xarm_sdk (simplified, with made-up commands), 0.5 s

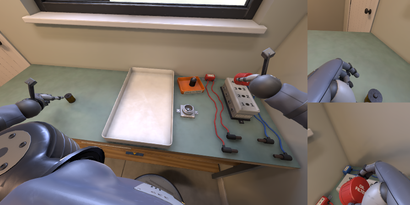R 696 -172 223, 69 38 -61, 48 -88 0, 50, tips 15 14 124, 23 78 125, 6 79 126, -10 43 56, -22 42 51. L 258 720 99, 71 18 -68, 24 -97 0, 40, tips 15 -9 124, 14 -85 126, 6 -43 74, -10 -40 66, -21 -40 59. Base. Head 26 51. Camera 118 33 577, 56 28 -78, 44 -90 0
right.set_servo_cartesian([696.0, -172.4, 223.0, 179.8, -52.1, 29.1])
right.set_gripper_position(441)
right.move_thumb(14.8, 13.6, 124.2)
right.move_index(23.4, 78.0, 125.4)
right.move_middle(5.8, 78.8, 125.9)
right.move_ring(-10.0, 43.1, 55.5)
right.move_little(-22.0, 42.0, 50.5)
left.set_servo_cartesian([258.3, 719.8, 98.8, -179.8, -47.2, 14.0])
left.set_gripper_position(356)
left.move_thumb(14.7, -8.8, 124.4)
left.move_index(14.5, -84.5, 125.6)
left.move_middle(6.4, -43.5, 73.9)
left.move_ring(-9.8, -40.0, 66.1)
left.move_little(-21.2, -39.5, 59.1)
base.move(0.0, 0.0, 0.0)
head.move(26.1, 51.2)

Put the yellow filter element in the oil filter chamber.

right.set_servo_cartesian([696.0, -172.2, 223.1, 179.8, -52.1, 29.1])
right.set_gripper_position(312)
right.move_thumb(18.1, 47.6, 115.2)
right.move_index(22.3, 60.7, 122.4)
right.move_middle(5.6, 60.9, 120.9)
right.move_ring(-10.2, 43.4, 55.4)
right.move_little(-21.6, 42.0, 50.5)
left.set_servo_cartesian([293.1, 720.4, 61.2, -180.0, -46.8, 14.7])
left.move_thumb(14.7, -8.9, 124.4)
left.move_index(14.3, -84.5, 125.5)
left.move_middle(6.4, -43.5, 74.0)
left.move_ring(-9.8, -40.0, 66.3)
left.move_little(-21.6, -39.5, 58.4)
